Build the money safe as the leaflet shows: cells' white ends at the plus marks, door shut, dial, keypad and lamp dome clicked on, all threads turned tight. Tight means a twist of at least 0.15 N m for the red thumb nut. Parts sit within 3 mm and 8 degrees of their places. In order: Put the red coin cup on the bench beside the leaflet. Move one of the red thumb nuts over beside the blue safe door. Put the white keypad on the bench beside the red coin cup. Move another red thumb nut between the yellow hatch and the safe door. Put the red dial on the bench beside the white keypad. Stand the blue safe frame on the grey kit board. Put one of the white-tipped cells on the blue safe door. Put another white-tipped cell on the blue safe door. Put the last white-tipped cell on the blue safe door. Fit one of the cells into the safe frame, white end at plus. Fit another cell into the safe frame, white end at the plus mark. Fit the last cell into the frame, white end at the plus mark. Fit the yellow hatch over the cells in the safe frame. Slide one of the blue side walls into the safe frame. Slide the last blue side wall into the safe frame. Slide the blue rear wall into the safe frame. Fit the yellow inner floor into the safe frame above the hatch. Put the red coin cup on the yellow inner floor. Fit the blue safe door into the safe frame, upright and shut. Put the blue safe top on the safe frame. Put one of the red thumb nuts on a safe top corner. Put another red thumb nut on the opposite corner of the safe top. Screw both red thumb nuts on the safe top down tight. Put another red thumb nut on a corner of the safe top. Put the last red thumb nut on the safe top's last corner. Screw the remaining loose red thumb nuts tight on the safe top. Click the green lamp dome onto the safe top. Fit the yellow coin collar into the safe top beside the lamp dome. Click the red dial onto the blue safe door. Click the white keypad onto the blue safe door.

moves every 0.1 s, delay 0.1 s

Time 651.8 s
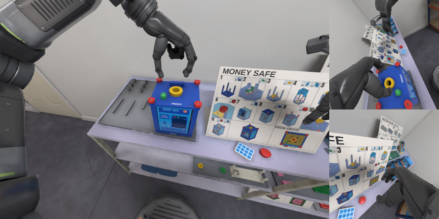C547 R603564299500600499595500532047t515516624i524578626m506578625r490540566l479539559e629526230 L505541325502600500400502492056t515489624i524418625m506418625r490460566l479461559e411522304 E512538

B442507500
B448507500
B458506499
B471504500
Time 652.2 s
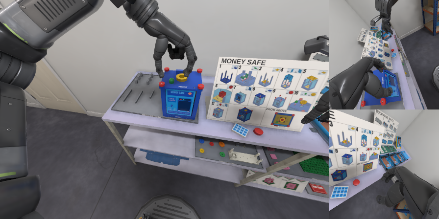C546 R604564301500600500595500532047t515516624i524578626m506578625r490540566l479539559e629526233 L506541327503600500400503492056t515489624i524418625m506418625r490460566l479461559e412523307 E512538

B485502500
hold
hold
hold
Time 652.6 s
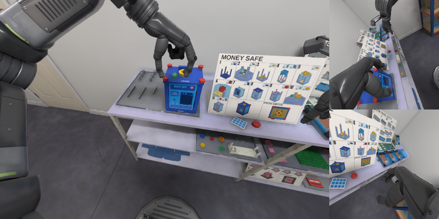C546 R604564301500600500595500532047t515516624i524578626m506578625r490540566l479539559e629526233 L506541327503600501400503492056t515489624i524418625m506418625r490460566l479461559e412523307 E512538

hold
hold
hold
hold
